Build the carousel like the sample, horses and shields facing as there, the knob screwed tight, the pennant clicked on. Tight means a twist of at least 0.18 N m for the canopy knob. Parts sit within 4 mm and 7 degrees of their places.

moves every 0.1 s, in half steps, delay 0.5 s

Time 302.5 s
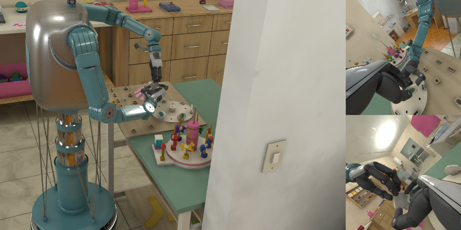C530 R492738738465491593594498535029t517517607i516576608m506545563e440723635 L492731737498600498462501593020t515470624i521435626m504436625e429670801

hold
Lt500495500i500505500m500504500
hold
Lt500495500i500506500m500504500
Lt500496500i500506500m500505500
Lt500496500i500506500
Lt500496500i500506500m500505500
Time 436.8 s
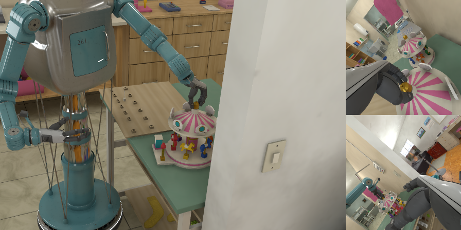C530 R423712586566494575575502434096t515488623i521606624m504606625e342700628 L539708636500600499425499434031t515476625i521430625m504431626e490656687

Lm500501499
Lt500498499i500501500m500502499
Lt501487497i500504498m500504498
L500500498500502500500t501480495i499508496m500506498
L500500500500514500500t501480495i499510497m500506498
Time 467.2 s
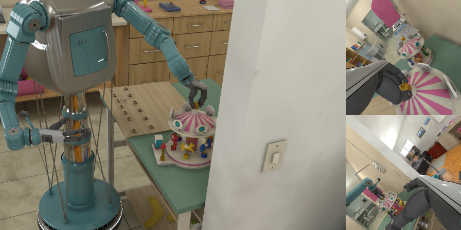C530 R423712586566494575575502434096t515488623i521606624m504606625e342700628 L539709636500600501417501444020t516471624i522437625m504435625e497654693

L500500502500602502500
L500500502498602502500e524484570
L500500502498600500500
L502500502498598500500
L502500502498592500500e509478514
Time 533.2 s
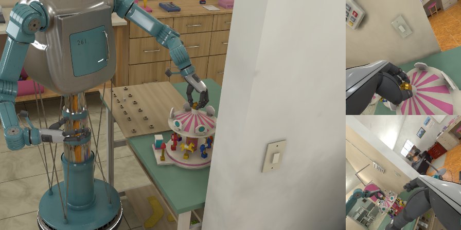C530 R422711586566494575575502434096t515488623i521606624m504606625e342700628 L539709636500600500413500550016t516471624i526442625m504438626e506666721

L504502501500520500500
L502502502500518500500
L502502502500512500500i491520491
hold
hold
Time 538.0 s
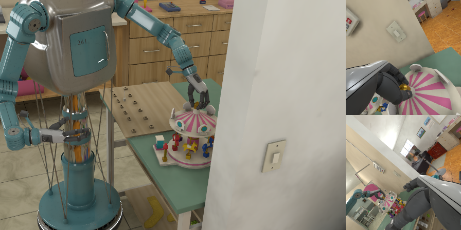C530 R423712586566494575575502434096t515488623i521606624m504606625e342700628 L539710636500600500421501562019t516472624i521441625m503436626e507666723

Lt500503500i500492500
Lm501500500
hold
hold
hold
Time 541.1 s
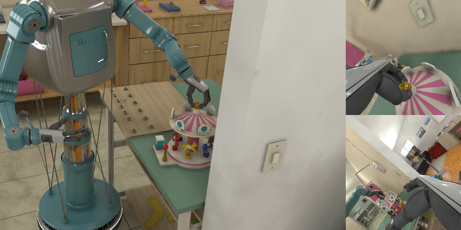C530 R422711586566494575575502434096t515488623i521606624m504606625e342700628 L540709637500600501401499514022t516471623i521434624m504434624e502667713

Lm500499500
hold
hold
hold
hold
hold
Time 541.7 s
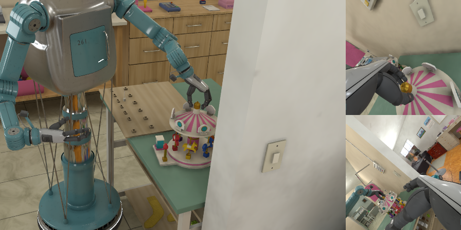C530 R423711586566494575575502434096t515488623i521606624m504606625e342700628 L540709637500600501401500514035t515478625i521429626m504428625e502667713

hold
Lt500494500i500507500m500505500
hold
Lt500494500i500507500m500505500
Lt500494500i500507500m500506500
Lt500499500i500502500m500505500
Lm500506500
Lt500495499i500506499m500501500
Lt501486496i499511497m500503498
Lt502478493i499516495m500505497
Lt502476492i499517494m500507497
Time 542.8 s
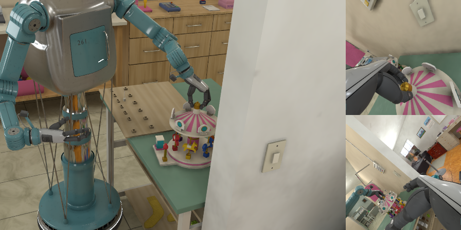C530 R423711586566494575575502434096t515488623i521606624m504606625e342700628 L540709637500600501401500514024t515474625i521435626m504434626e502667713

hold
Lt502477493
Lt502481495i498514496m500505498
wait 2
Lt502479493i498515494m501506497
L500502502t503476492i498517493m501507497
L500504502500502500500t503474491i499518493m501508497
L500506502500512500500
L500508502500522500500
L500508502500526500500m500507497
L500506500500528502500
L500506500500528502500
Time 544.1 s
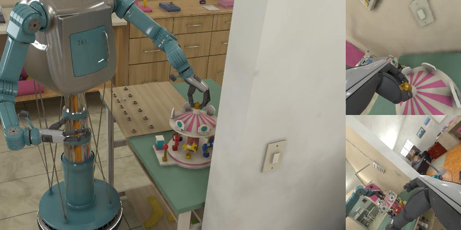C530 R423712586566494575575502434096t515488623i521606624m504606625e342700628 L540710637500600500401500514020t515472625i521437626m504437625e502667713

L500508500500530500500
L500508500500530500500
L500506500500528500500t498475491
L500506500500518500500
hold
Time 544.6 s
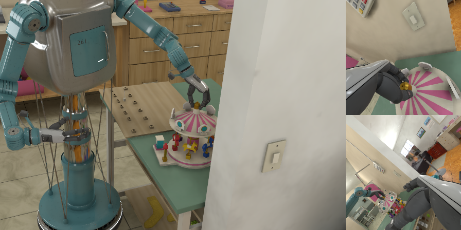C530 R422711586566494575575502434096t515488623i521606624m504606625e342700628 L540710637500600500406499533019t517471625i523438626m504438624e504667718

L500508500t495476491i498519493
hold
L502500500500500500500
Lt494476491
hold
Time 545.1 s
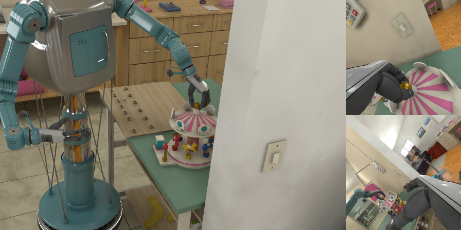C530 R423711586566494575575502434096t515488623i521606624m504606625e342700628 L540710637500600500414500551018t520471624i523438626m504439624e505667722

hold
Lt493476491
Lt494480494i498515495m501504499
Lt497492498i499506498m500501499
Lt500501500i500499500m500499500
L500502500t500501500m500499500
Lt500501500i500498500m500498500
Lt499501500i500498500m500497500
Lt499504500i500494500m500494500
Lt497508499i500491499m500492500
Lt496506500i499493500m500493501
Lt496502500i499497500
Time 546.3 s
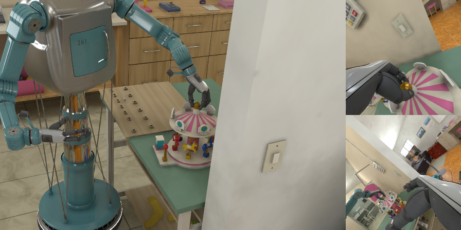C530 R423711586566494575575502434096t515488623i521606624m504606625e342700628 L540710637500600500414500551022t520474625i523436626m504437624e506667722

L500498500i499500500m501498501
L500488500
L500472500
L497444505500504500500
L489426515500508500500
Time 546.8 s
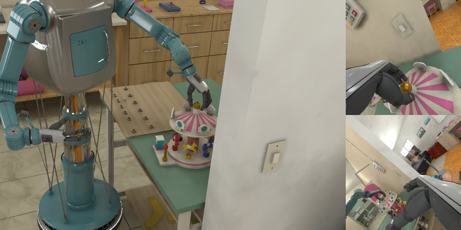C530 R423711586566494575575502434096t515488623i521606624m504606625e342700628 L540710637500600500414500551038t516480624i522427626m503428625e505667722

L465450545500526500500
L439496577500544500500
L426530599500556500500e500508639
L421542604498560500500e492498645
L420548602498560500500e482488641
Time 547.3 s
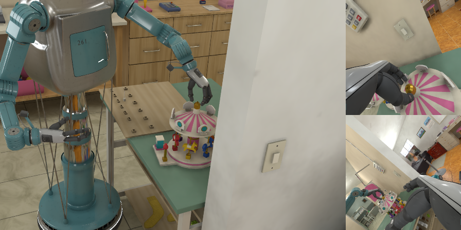C530 R423712586566494575575502434096t515488623i521606624m504606625e342700628 L540702638500600500415500553037t515479625i521428626m504428625e507665722

L418550600498560500500e474476631
L420548602500560500500
L420548602498558502500
L420550602498558502500
L420550602498560502500
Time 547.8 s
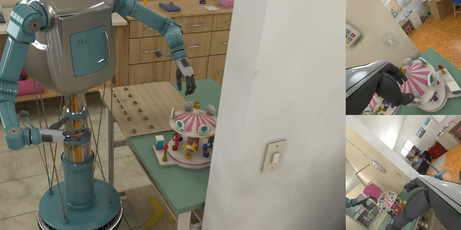C530 R423711586566494575575502434096t515488623i521606624m504606625e342700628 L524703659502600498444502583037t515479625i521428626m504428625e508665749

L420548602498560500500
L422548601498560502500
L422548601498558502500
L422548601498558502500
L420548602498560502500
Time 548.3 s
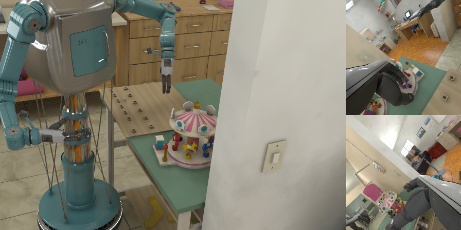C530 R423711586566494575575502434096t515488623i521606624m504606625e342700628 L501717687501600496498504600037t515479625i521428626m504428625e499652783

L422548601498560502500
L424548601500560502500
L424548599500560500500
L422546600498560500500
L424546599498558502500
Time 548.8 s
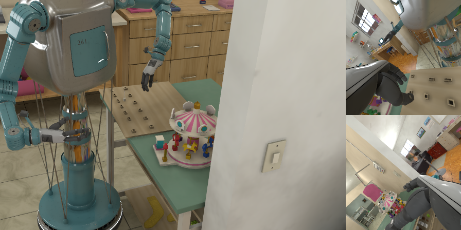C530 R423711586566494575575502434096t515488623i521606624m504606625e342700628 L483727710498600495544505590037t515479625i521428626m504428625e494642792

L432544589500552502500
L443542574500544502500
L465540545500528500500
L486534518
L498522502
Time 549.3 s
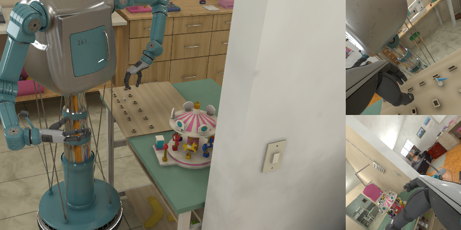C530 R423711586566494575575502434096t515488623i521606624m504606625e342700628 L461741739494600496586507551037t515479625i521428626m504428625e490640795

hold
hold
hold
L500500500
hold
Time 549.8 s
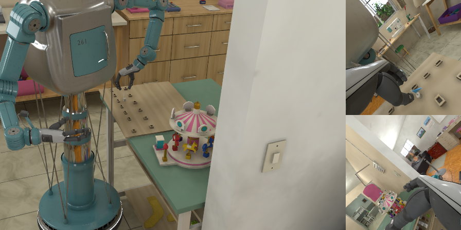C530 R423711586566494575575502434096t515488623i521606624m504606625e342700628 L453750749493600497594508532037t515479625i521428626m504428625e490645795

hold
L500508500500502502500t500499500i500501500m500501500
L500520500t500493499i499505499m500502499
L500540500t500497500i500503500m500502500
L500552502502500500500t500495499i500504499
L500554500t501488497i500508498m500505499
L500546500t500499500i500501500m499500500e500536484
L500534500t500493499i500504499m500503499
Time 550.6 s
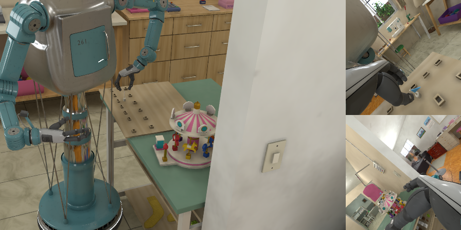C530 R423711586566494575575502434096t515488623i521606624m504606625e342700628 L453751749492600498595508531036t515479625i521428626m504428625e490648794

L502524500t499506502i500496502m500500501
L498514500i500497501
hold
hold
Lt500502500
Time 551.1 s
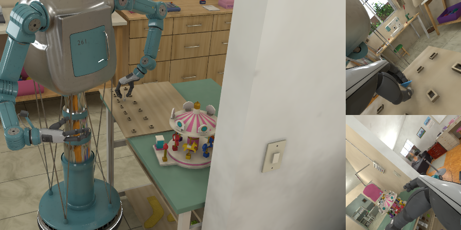C530 R423711586566494575575502434096t515488623i521606624m504606625e342700628 L453762749492600498595508531020t516468623i521436624m504432625e489657791

Lt500502500
Lt500495500i500506500m500505500
Lt500495500
Lt500495500i500506500m500506500
Lt500495500i500506500m500506500
Lt500496500i500506500m500505500
Lt500496500i500506500m500506500
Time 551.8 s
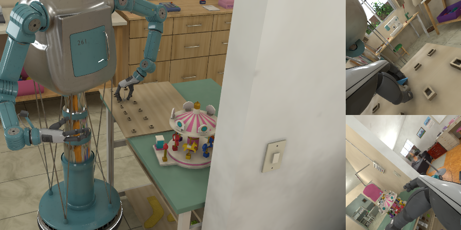C530 R423712586566494575575502434096t515488623i521606624m504606625e342700628 L453766749492600498595508531027t515474624i521432626m504432625e489659790

Li500507500m500506500
Lt500497499i500503499m500501499
Lt501491497i499505497m500502498
Lt501486495i499506496m500502497
L502492500t501486495i499507497m500504498
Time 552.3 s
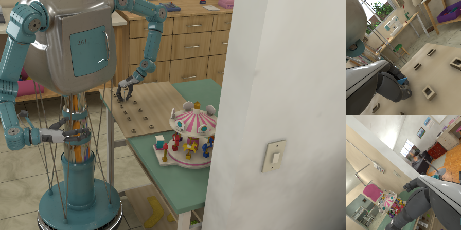C530 R423711586566494575575502434096t515488623i521606624m504606625e342700628 L453766749492600498595508531011t515467625i521441626m504441626e489659790

L500480500t501487496i500508497
L506458492500496500500m500505498
L516434480500488500500t501489497i499509497
L536422459500474500500
L556426432500458500500
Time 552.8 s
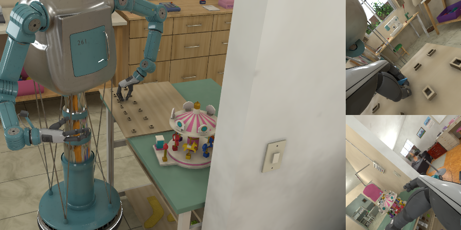C530 R423711586566494575575502434096t515488623i521606624m504606625e342700628 L453766749492600498595508531008t515466624i521444625m504442625e489659790

L571434414502448500500
L576438409502444500500
L576438407500444500500
L576438407500442500500
L576438407500440502500
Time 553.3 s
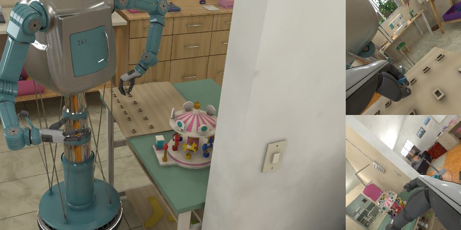C530 R423711586566494575575502434096t515488623i521606624m504606625e342700628 L457753745493600498591508540007t515465624i521444625m503442625e490649793

L576440407500438502500
L574444410500438500500
L567448413500438500500
L562452419500436500500
L560456421500434500500
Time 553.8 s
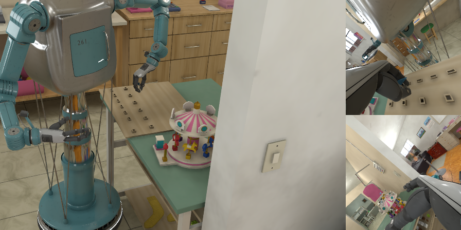C530 R423711586566494575575502434096t515488623i521606624m504606625e342700628 L478735720495600496558506581007t515465624i521444625m503442625e493642793

L562458420498432500500
L566458418498426500500
L568456411500418498500
L570456409500412498500
L568458409500408498500e523588376
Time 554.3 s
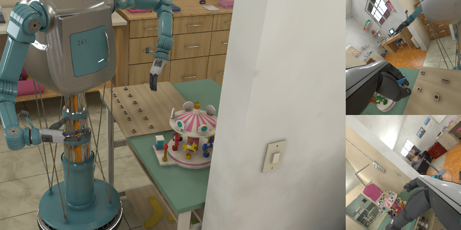C530 R423711586566494575575502434096t515488623i521606624m504606625e342700628 L494722699497600495512506599007t515465624i521444625m503442625e495645790

L567464413502408498500
L563466414502410498500
L559468417502412498500
L557468417502412500500
L555470418502412500500e492488326
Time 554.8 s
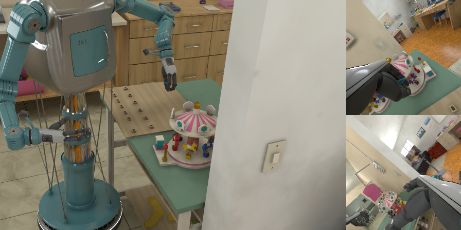C530 R423711586566494575575502434096t515488623i521606624m504606625e342700628 L513710675502600493441506581007t515465624i521444625m503442625e501666768

L554472420504416499500
L551476427504424499500
L543484437504434499500
L534496449504446499500
L518512471502468498500
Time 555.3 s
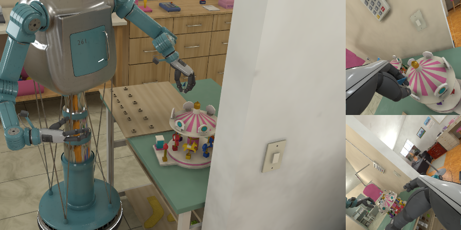C530 R423711586566494575575502434096t515488623i521606624m504606625e342700628 L528701655506600496403507522007t515465624i521444625m503442625e503674734

L506524490t500488496i500507498m501505498
L500522502
Lt500490497i500506498
Lt501490497
L500502500
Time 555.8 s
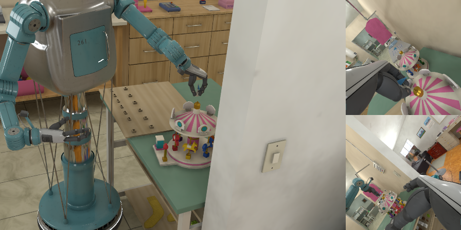C530 R423712586566494575575502434096t515488623i521606624m504606625e342700628 L540696638506600503409507459007t515465624i521444625m503442625e496662696

Lt501489497
hold
hold
Lt501488496
L500500500498502502500
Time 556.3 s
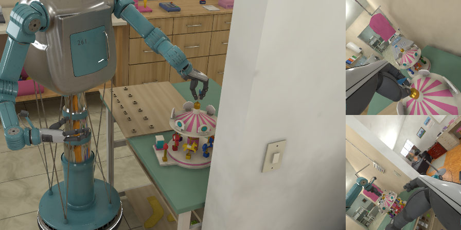C530 R423712586566494575575502434096t515488623i521606624m504606625e342700628 L541699637507600503411508455007t514465624i521445625m504442625e494662694

L500502500496504501500t502488496
L500504500494506501500i499507497
L498504500492506502500
L500504498
L500508498
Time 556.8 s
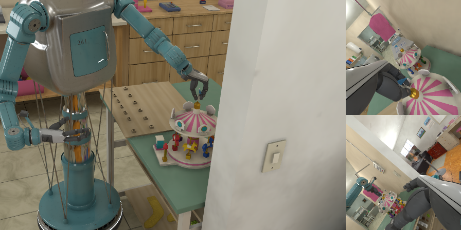C530 R423712586566494575575502434096t515488623i521606624m504606625e342700628 L541699637507600503411507455007t514465624i521445625m504442625e494662694

L500510500
L498510500
L500510500
L500512500
L500510498
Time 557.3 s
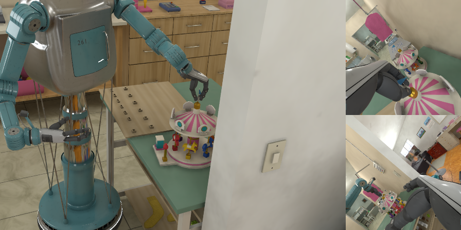C530 R423711586566494575575502434096t515488623i521606624m504606625e342700628 L541700636506600498409505458007t515465624i521445625m504442625e495664697

L500510500
L500508500
L500500500
hold
hold
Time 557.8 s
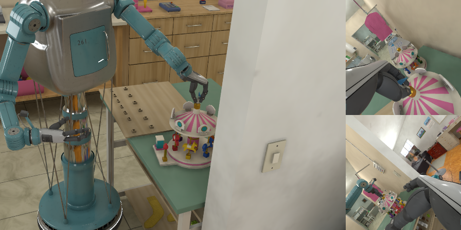C530 R423711586566494575575502434096t515488623i521606624m504606625e342700628 L541703636506600498409505458007t515465624i521445625m504442625e494665697

hold
hold
hold
Lt501489496i500505498
Lt500496498i500502499m500502499
Lt500501500i500499500m500499500
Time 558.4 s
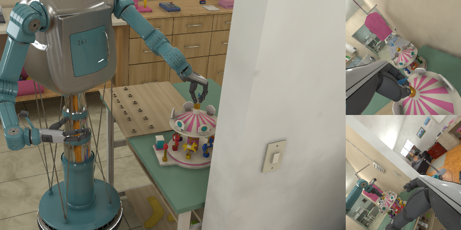C530 R423711586566494575575502434096t515488623i521606624m504606625e342700628 L540703636506600498409505458007t515465624i521445625m504442625e494665697

Lt500501500
Lt500501500i500498500m500498500
Lt500502500i500498500m500498500
Lt500504500i500495500m500495500
Lt501505500i500493500m500495500
Lt501503500
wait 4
L500496500504500499500
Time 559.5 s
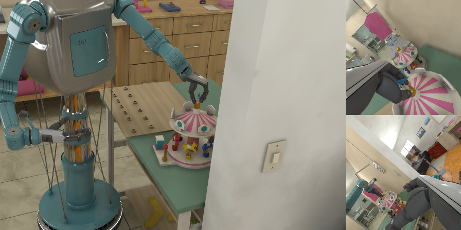C530 R423711586566494575575502434096t515488623i521606624m504606625e342700628 L541703636506600498409505458019t515471624i521438625m504436625e494665697

L498492500510500498500
L498490500
L500490500504500499500
hold
L500496500
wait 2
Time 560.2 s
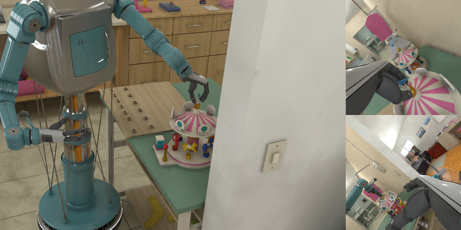C530 R423711586566494575575502434096t515488623i521606624m504606625e342700628 L540702637507600501409506459022t515472624i521436625m504435625e494664696

hold
Lt500496500i500503500m500504500
Lt500495500m500505500
Li500503500m500505500
Lt500496500i500504500m500505500
Lt500497500m500505500
Lt500497500i500504500m500505500
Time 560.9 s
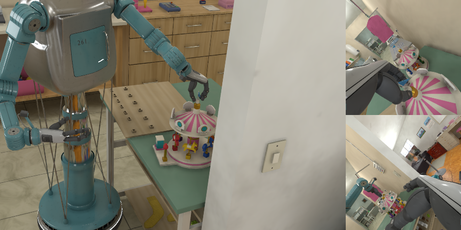C530 R423711586566494575575502434096t515488623i521606624m504606625e342700628 L540701637507600503409508459022t515472624i521436625m504435625e494663695

Lt500496500i500504500m500505500
L500502500t500501500i500504500m500500499
L500504500i500504500
L500506500i500505500m500499499
Lt500495499i499501500m500503500
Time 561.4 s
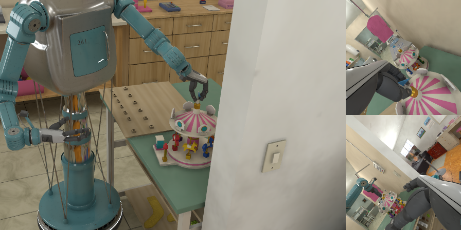C530 R423711586566494575575502434096t515488623i521606624m504606625e342700628 L540701637507600503409508459009t516466624i521441625m504442626e494663695

L500504500t500490497i499503498m500504499
Lt501485496i499505497m501506499
Li499507497m501506498
L500504502
Lm500507497
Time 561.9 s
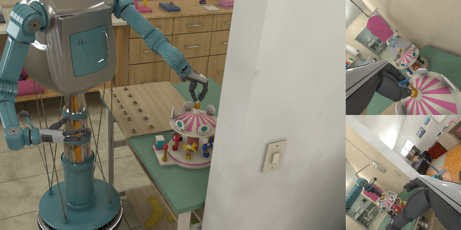C530 R423711586566494575575502434096t515488623i521606624m504606625e342700628 L540701637507600503409508459008t516467624i522445626m504443625e494664695

hold
hold
hold
hold
hold
